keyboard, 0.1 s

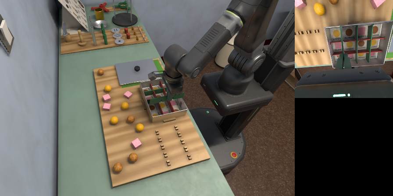R 118 637 534, 0 100 0, -28 0 96, 2. Base. Camera 749, 2 77 64, 100 -3 0

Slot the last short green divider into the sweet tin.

> a1 f3 j1 x2
